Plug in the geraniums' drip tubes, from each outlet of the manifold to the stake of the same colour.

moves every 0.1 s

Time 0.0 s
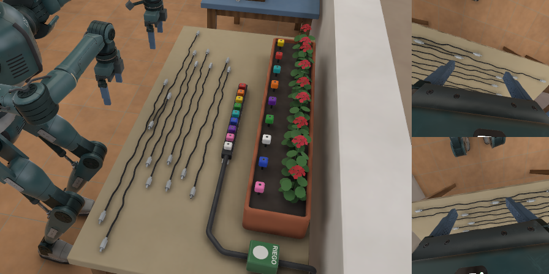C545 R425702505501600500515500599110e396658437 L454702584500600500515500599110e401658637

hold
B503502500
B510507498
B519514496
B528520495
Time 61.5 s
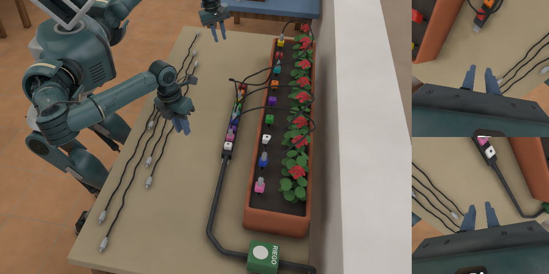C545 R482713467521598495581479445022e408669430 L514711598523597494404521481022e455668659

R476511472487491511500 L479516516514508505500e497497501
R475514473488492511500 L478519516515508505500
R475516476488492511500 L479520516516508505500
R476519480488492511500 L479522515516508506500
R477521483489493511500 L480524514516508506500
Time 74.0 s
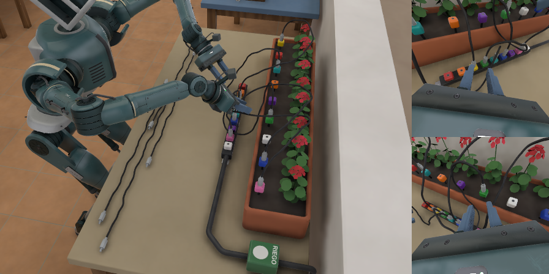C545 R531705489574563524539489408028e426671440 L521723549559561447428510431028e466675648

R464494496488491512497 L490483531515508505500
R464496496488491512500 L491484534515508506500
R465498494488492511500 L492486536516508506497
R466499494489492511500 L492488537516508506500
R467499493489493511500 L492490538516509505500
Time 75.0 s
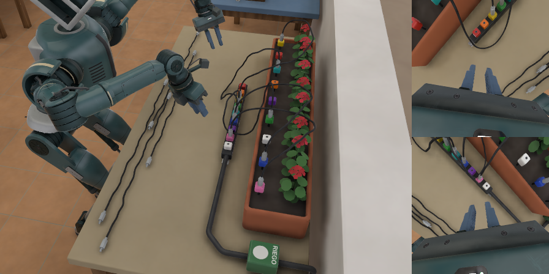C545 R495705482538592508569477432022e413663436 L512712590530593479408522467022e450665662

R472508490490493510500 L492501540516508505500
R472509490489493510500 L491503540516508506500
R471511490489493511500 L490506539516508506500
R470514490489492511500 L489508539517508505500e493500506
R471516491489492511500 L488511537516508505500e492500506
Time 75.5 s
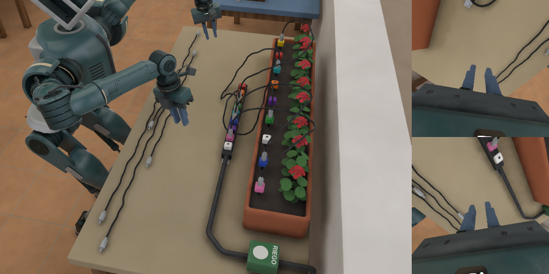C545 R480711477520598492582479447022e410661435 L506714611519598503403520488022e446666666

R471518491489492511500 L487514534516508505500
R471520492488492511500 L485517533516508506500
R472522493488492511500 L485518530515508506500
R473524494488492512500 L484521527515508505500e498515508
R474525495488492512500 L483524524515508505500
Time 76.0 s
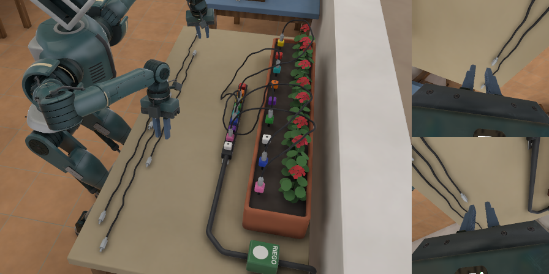C545 R465723472502596472592488464022e411662435 L498724627512595529401510507022e444670670

R475526496488492512500e511499507 L483525521514507505500
R476527496488492512500e514500509 L482526517514507505500
R478526497489492511500e515502508 L482526515513507505500
R481524499493494507500 L485523511509504503500
R486519500496497503500 L489518508504501501500e498515506
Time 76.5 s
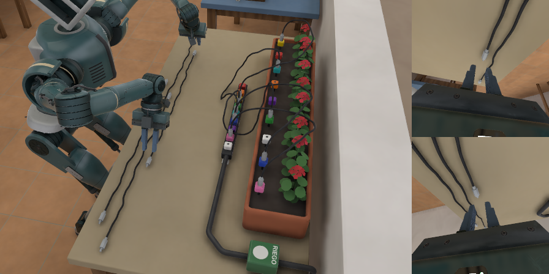C545 R453736471491589455597499478022e417663438 L489737635509588547402500519022e443675672

R492510500 L493511504
R498503500
hold
hold
R500511500 L501511500500501501500
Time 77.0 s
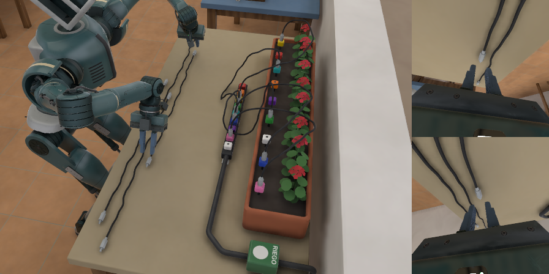C545 R452738471491588454598499478022e418663438 L488739636509588547402500519022e443678673

R500522500 L501521500500502501500
R500524500 L500524500500501500500e503513501
R500520500 L500520500
R500514500 L500515500
R500510500 L500509499
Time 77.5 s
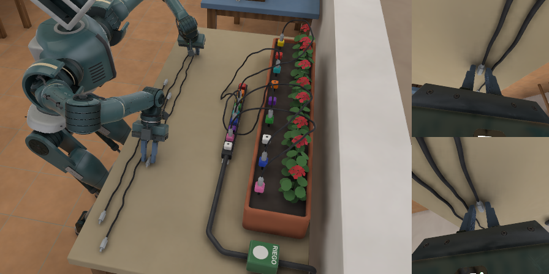C545 R452749471490588454597499478022e422668439 L488750636509588547402499520022e445683673

R500505500 L500505500
hold
hold
R500503500501500501478 L500503500500500500478
hold
hold
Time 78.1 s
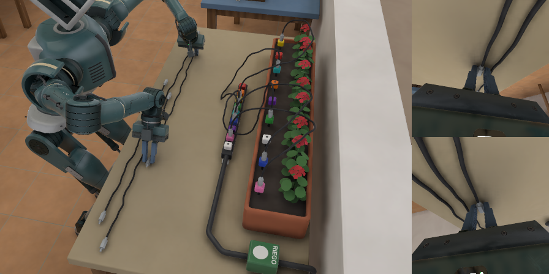C545 R452749471490588454598499478014e422669439 L488750636510587548402500520014e445683673

R500503500500500500500
R500500500 L502500500499500500500
R502487502501501499500 L503487498497499499500
R506471505503502497500 L504470496494497498500
R511460507506504494500e483482496 L508459495489494496500
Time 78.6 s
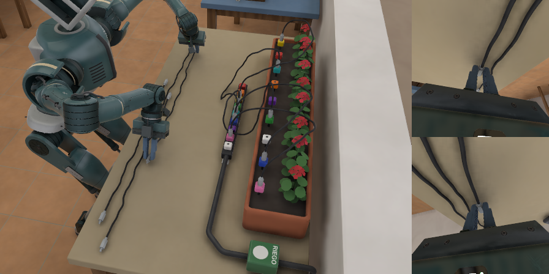C545 R454743472491589456597498476013e420667438 L489744635510589544402502518013e443682674

R516459507509506492500e482484496 L513458495485492495500
R522460508510507491500e485487497 L519459494484491495500
R526464509509507491500 L523461494484492495500
R531467509509507491500 L528463494484492494500
R534469510510507491500 L531465494484491494500
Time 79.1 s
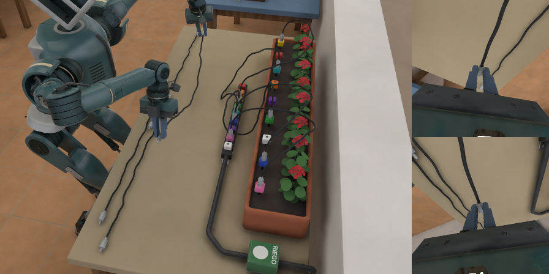C545 R466723476502596472592488464013e414660437 L500722632514597518401514501013e439680676

R537472511510507490500 L533468494484491494500
R538475512510506490500 L534471494484492494500e505489494
R540477513510506490500 L536473494484492494500
R542477514510507490500 L538473494484491494500
R543480515510508490500e513495513 L538476494484491495500
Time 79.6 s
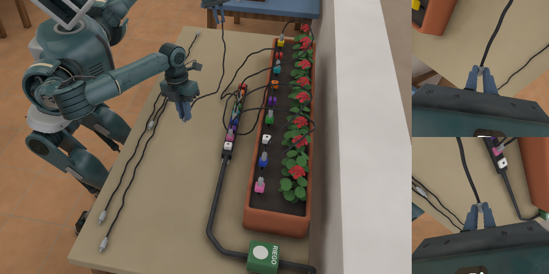C545 R486709483517598490584480449013e419658442 L519706628523597491405521479013e444674671

R543482517510508489500 L539477493484491494500
R545482519511508489500 L540478492484491494500
R546483522511508489500 L540479491484491494500
R547485526512508488500 L540480490484492494500
R546486531512508487500 L539481489484492494500
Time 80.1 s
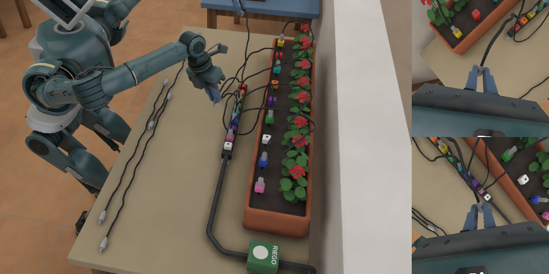C545 R511699494535593506571478433013e429658451 L540695624536588468412520457013e452671664

R543488536512508488500 L536484486486492494500
R541490542512508488500 L532487484487492495500
R536494546512509487500e516500525 L526490483488493496500
R530497550513509487500 L521493482489494496500
R523501553513509487500 L515497479490495496500
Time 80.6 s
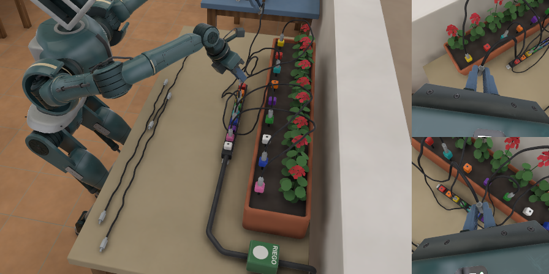C545 R531694517557580518554481418013e439659464 L556689615548575454420515442013e459671656

R518506554512508488500 L511500478491495497500e502502498
R513511555512508488500 L509504476491495497500e501502500
R509515554512508489500 L509506476491495496500
R505520551512508489500 L510509475490495496500
R502526547511508489500 L513511474488494496500
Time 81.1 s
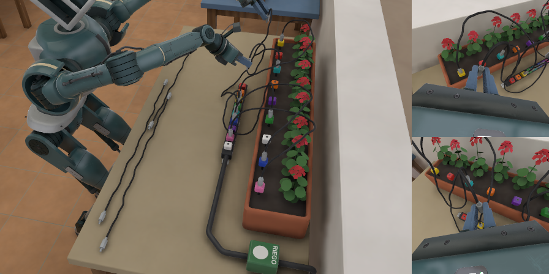C545 R538701545575561524537490408013e445660479 L562691602557563447427510432013e461674656

R499534541511508489500 L517516473487493496500
R498539534511507490500 L520521475487493496500
R497541525508504493500 L521526479490495496500
R497540516504502497500 L521529484494497497500
R498533508e508521508 L516527490497498499500
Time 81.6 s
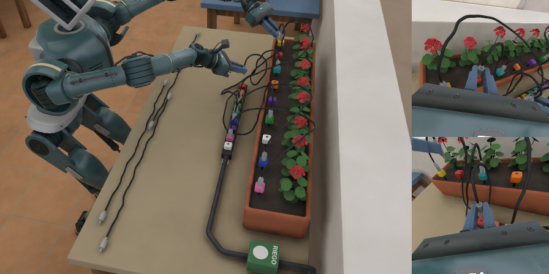C545 R537721562585546524527500404013e452672489 L572703590566548443434500424013e466682651

R499526503e505515506 L512523495
R500513501 L506512498
R500505500 L502505499
hold
hold
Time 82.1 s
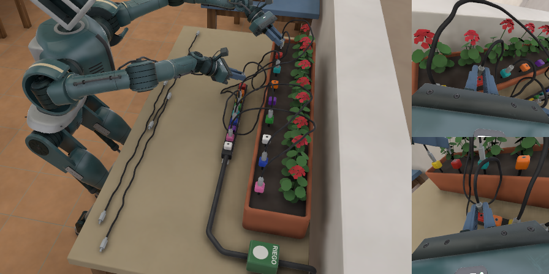C545 R537728563585546524527500404013e453676490 L575709588567548443435499424013e468685649

hold
hold
R500504503 L498504498
R501509505 L496508496
R500510504 L497509496
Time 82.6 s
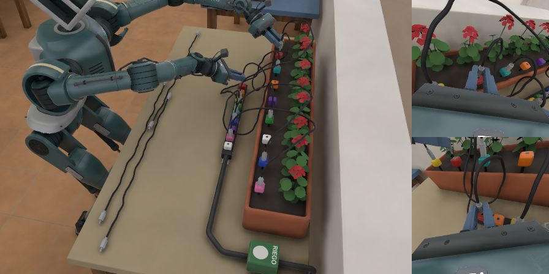C545 R537730564585546524527500404013e453677491 L574712587567548443435500424013e468686649

R500508501500500499500 L499508498
R500506500 L500507500
R500507500 L500507500
R500509500499500501500 L500509500
R500512500 L501512501501500501500
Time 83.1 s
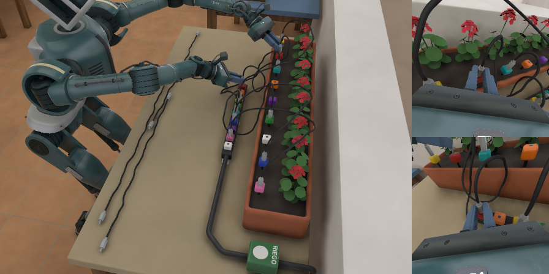C545 R537733564586545524527500404013e454680492 L574715587567547443435500424013e468687650

R500512499 L501512501
hold
hold
hold
hold
R500515499499500504500 L501517501502500502500
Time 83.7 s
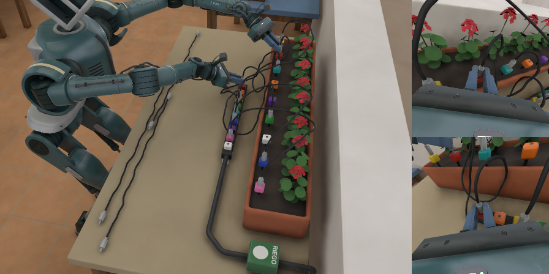C545 R537734564586545524527499404013e454682492 L574715587567547443435500424013e468688649

R500522499e501505504 L501525501503500503500
R500528499 L502532501
R500533499 L502538501
R500534499498500509500 L502539501505500508500
R501531499497500512500 L502538500507500511500
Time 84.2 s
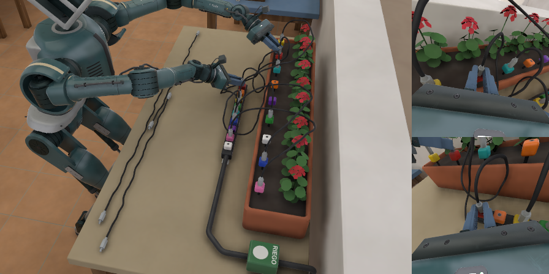C545 R537736564587543524527499404013e455684492 L574717587569545443436501423013e468690649

L502534501
R500526499499500506500 L501532501504501506500
R500517499499500504500 L501520501502501504500
R500506499499500502500e499495500 L501508501501501503500
R500499499 L501500501501501502500
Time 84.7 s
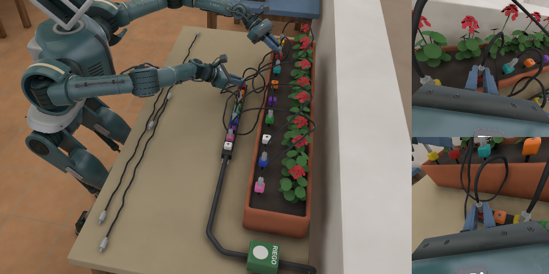C545 R537736564586545524527500404013e454682492 L574717587568546443436500424013e468689650

R500494499500501502500 L501495501
R500493499500501501500 L501494501
hold
hold
R499497499500500499515 L500497501500499499515
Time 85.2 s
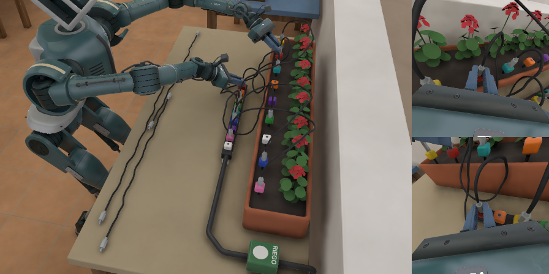C545 R538736564585547524527500404013e454681493 L574717587566549443435499424013e468688649

R499500499 L500500501
hold
R498501499 L499502501
R490493493 L490494505
R479483486 L479485508500501500500e485485519
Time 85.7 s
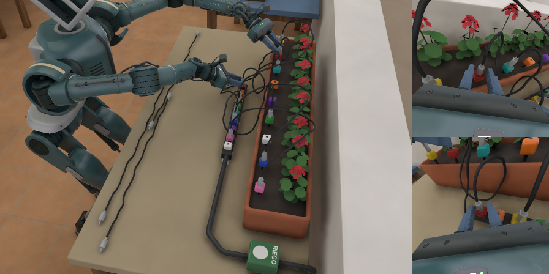C545 R536735563585546524527500404028e454680490 L572716588567548443436500424028e467687651

R472477475499500500500e489473469 L469482507504503501500e481481522
R470477467498499502500e484469463 L464484502508504503500
R471480460495497506500e478465461 L464488497511506504500
R472482456492495508500e472461463 L465491493513507505500
R473484453491494510500e467461466 L466494491513507505500
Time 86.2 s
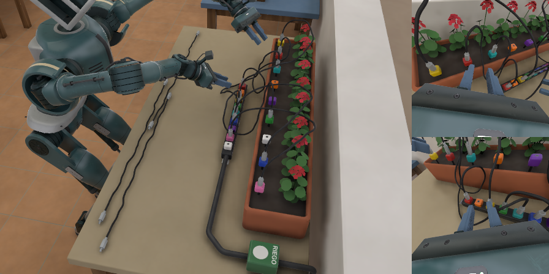C545 R520723545581553524531495405028e444663472 L555708589560560446429508430028e458677660

R475486452490493510500e464463470 L467495489513507505500
R476487451490493510500e463472469 L468497488513507505500
R476489450491494511500e465485465 L470498486513507505497
R476491450491494511500e467499460 L471499485512507505500
R476492449490493510497e467503462 L472500486511507504500
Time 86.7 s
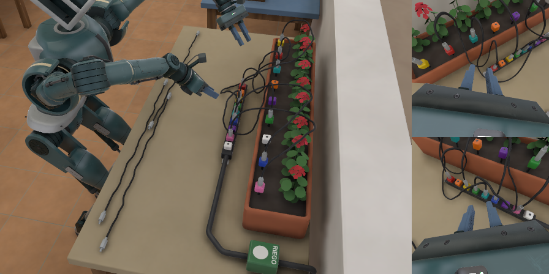C545 R507716519567571522544486411028e425652453 L538705582548576456420517442025e456669659

R476493449490493510500 L473500487511506504500
R475493449490493511500 L473500486512506505500
R475495449490493511500 L474501485511506505500
R476495448490493510500 L475501486511506504497
R476496447490493510500e472509480 L475502486511506504497
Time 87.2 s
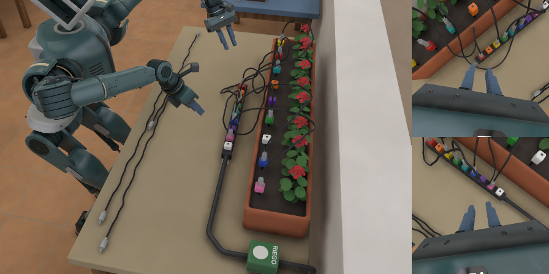C545 R493713492551585515558479421025e408656437 L523706575537587468413521455022e458663653

R476496447490493511497e474511482 L475502486510506504500
R476497448490493511500 L476502486510505504500
R475498448490493510500e480517485 L476503486510505504500
R474499447489493510500e481519486 L476503486510506504500
R474500447489493511500e481516488 L476504487510506504500
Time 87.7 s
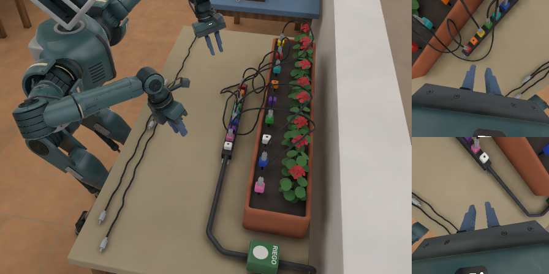C545 R480711464533594504571478434022e395664428 L510707568528594482408522469022e460656645

R474501447489493511500e482512491 L476506487511506504500
R474502447490494510500e483514491 L476507487511505504500
R473504447490494510500e484518491 L475508487511505504500
R472505448490493511500e485516493 L475508488511506504500
R471506449489493511500e483514494 L475510489511506504500
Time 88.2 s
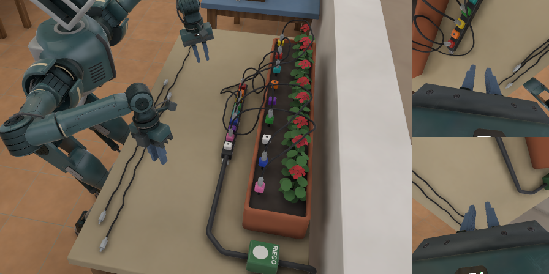C545 R465713436515598489583482447022e386672423 L497710561520598500403520483022e462651633

R471507449489493510500e483513495 L474511490511506504500
R470510450489493510500 L473514491511506504500
R468513451489494511500 L472516492512507505500
R467517454489494511500 L472519493513507505500
R467520457490493510500 L471523495514507505500e504498468
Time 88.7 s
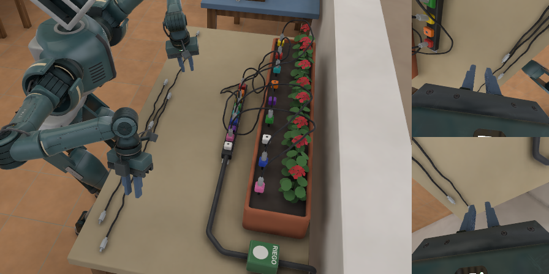C545 R449719411499596471591489461022e376682420 L482718556514597519401514499022e464649619

R466524462490493510500 L471527497515507506500e504501466
R466527467490493509500 L471529500515508506500
R469529476491494508500 L473531503515508506500
R473528484493496507500 L476529505514507505500
R479525491e482515504 L481525506509505503500e504507483
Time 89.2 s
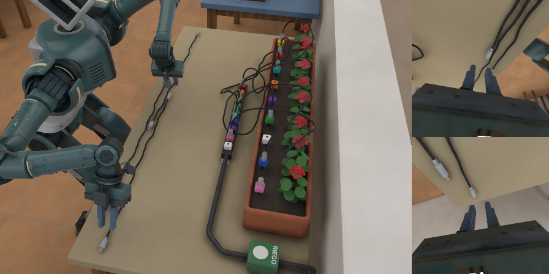C545 R432733395489589456596499472022e364696421 L467733556509589544401502515022e467652601

R484520496 L486520505504503502500
R491511499 L493511503
L498504501
R500500500
hold
hold
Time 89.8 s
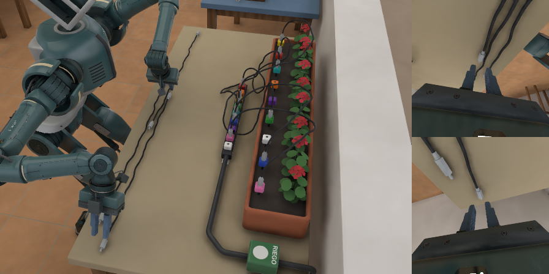C545 R427738394488588455596499473022e360699422 L464739558509588547402500518022e468654598

hold
R501511499500497500500 L502511500
R501520499499494500500 L504521501500501500500
R501516499 L503523501
L501517500
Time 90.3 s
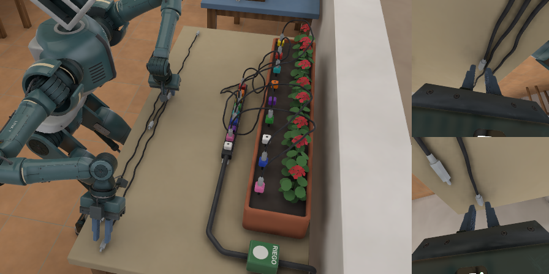C545 R428744393490588454597499478022e358700422 L465747558509588547402500519022e470658597

L503509499
R500501500 L506503499
R500508500 L507502499
R500515500 L507503499
R500515500 L505506499
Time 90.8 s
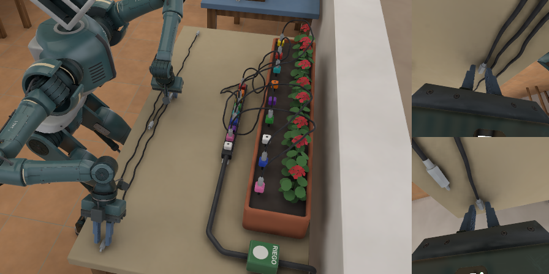C545 R428748394490588454597499478022e358700422 L467748558509588547402500519023e471660596

R500510500 L502508500
R500505500 L502508500
R500503500
R500503500501500500500
R500503500501500500478 L500502500500500500478
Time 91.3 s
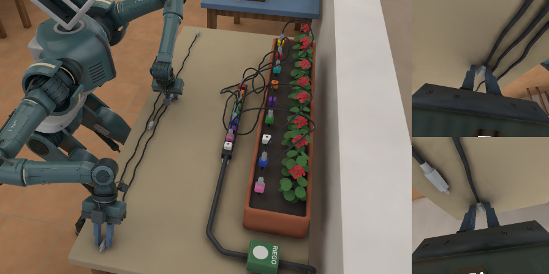C545 R428749394490588454597499478022e358700422 L468750558509588547402500519022e471661595

hold
hold
hold
hold
hold
R504487502501500499500 L502487498497498499500
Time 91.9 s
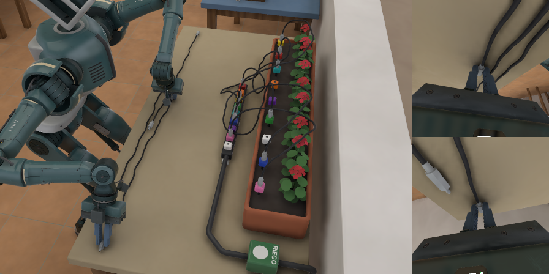C545 R427749394490588454597500477013e358700422 L468750558509588547402501519013e471661595

R508471504502501497500 L505470496494497498500
R513459507505504495500 L509458496490495496500
R518458509508506493500 L514456496486493495500e489476534
R525460510509506492500 L520459496484491495500e489480536
R530462511509507491500 L525461496484491495500e490486536
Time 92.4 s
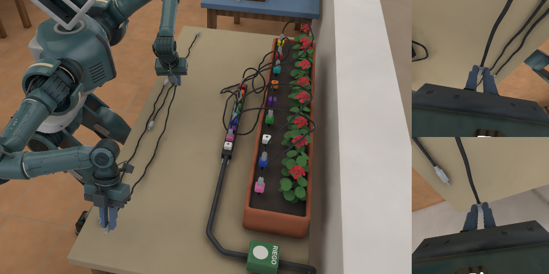C545 R435730397496593464595492470013e364695420 L474730556512595529401510507013e466651610

R534466512509507491500 L529464496484491494500
R537469513510507491500 L532465497484492494500
R540472514510507490500 L535468498484492494500
R542474515510507490500 L537471498484491494500
R544477516510507490500 L538473497484491494500
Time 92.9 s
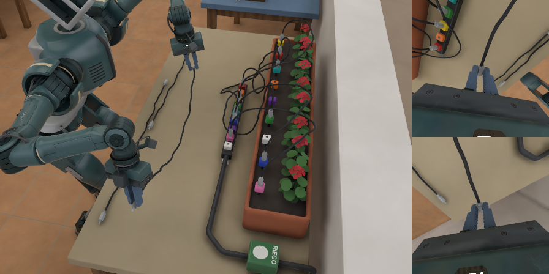C545 R456714405509598481588483456013e379683420 L491713554519598503403519486013e463649626

R546479518510507490500 L539474497483492494500
R546480519510507490500 L540476498484492494500e498504514
R548481521510507490500 L541477497484491494500e498504511
R549483523510508489500 L541478496484491494500
R549485526511508489500 L542480496484492494500
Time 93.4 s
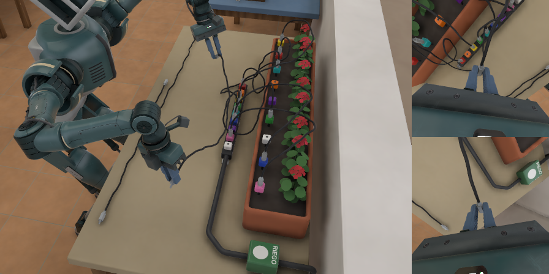C545 R481703416526597498578478441013e396674424 L513700552531592478409522465013e463652633

R549485530511508488500 L541480495484492494500
R546487532511508488500e523492510 L538482494485492494500
R544488536511508489500 L535485492487493495500
R541490539511508489500 L531487490488494495500
R538493544511507489500 L527490488489494496500
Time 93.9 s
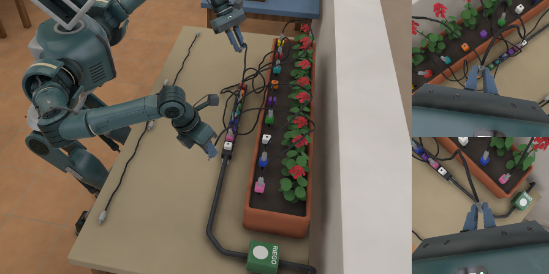C545 R506696434545588512563478425013e410671430 L533691548543581460417519447013e466656632

R533495548512507488500 L523491487490494496500
R528497550512508489500 L518494485491495497500
R524500551511508489500e505500503 L514497483492496497500
R520504553511507489500 L512500482493496497500
R515507553511507489500 L509502481493496497500
